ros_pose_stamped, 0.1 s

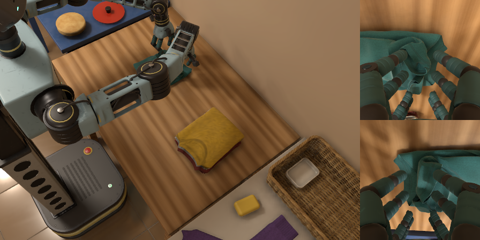R 611 -44 68, 5 18 -98, -100 0 -5, 37, tips 18 -27 131, 19 27 131, -19 26 131, -19 -26 131. L 608 59 67, 5 -17 -98, 100 0 5, 37, tips 18 27 131, 19 -26 131, -19 -26 131, -19 26 131. Base. Camera 37 -725 1128, 33 37 -87, 81 -59 6
right_pose: {position: {x: 0.6107, y: -0.0436, z: 0.0680}, orientation: {x: -0.707, y: 0.701, z: 0.044, w: 0.080}}
right_gripper: {position: 0.0369}
right_thumb: {thumb_x: 0.0184, thumb_y: -0.0266, thumb_z: 0.1310}
right_index: {index_x: 0.0186, index_y: 0.0265, index_z: 0.1313}
right_middle: {middle_x: -0.0186, middle_y: 0.0262, middle_z: 0.1308}
right_ring: {ring_x: -0.0186, ring_y: -0.0262, ring_z: 0.1310}
left_pose: {position: {x: 0.6079, y: 0.0592, z: 0.0672}, orientation: {x: 0.706, y: 0.702, z: -0.043, w: 0.079}}
left_gripper: {position: 0.0365}
left_thumb: {thumb_x: 0.0184, thumb_y: 0.0266, thumb_z: 0.1308}
left_index: {index_x: 0.0186, index_y: -0.0262, index_z: 0.1309}
left_middle: {middle_x: -0.0186, middle_y: -0.0264, middle_z: 0.1310}
left_ring: {ring_x: -0.0186, ring_y: 0.0264, ring_z: 0.1307}
base: {forward: 0.0000, left: 0.0000, turn_left: 0.000}

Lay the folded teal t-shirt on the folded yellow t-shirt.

right_pose: {position: {x: 0.6101, y: -0.0445, z: 0.0912}, orientation: {x: -0.708, y: 0.698, z: 0.028, w: 0.101}}
right_gripper: {position: 0.0366}
right_thumb: {thumb_x: 0.0184, thumb_y: -0.0263, thumb_z: 0.1309}
right_index: {index_x: 0.0186, index_y: 0.0264, index_z: 0.1313}
right_middle: {middle_x: -0.0186, middle_y: 0.0261, middle_z: 0.1309}
right_ring: {ring_x: -0.0186, ring_y: -0.0260, ring_z: 0.1311}
left_pose: {position: {x: 0.6081, y: 0.0604, z: 0.0904}, orientation: {x: 0.707, y: 0.700, z: -0.027, w: 0.098}}
left_gripper: {position: 0.0368}
left_thumb: {thumb_x: 0.0183, thumb_y: 0.0267, thumb_z: 0.1309}
left_index: {index_x: 0.0186, index_y: -0.0264, index_z: 0.1306}
left_middle: {middle_x: -0.0186, middle_y: -0.0267, middle_z: 0.1308}
left_ring: {ring_x: -0.0186, ring_y: 0.0264, ring_z: 0.1306}
base: {forward: 0.0001, left: -0.0001, turn_left: 0.000}
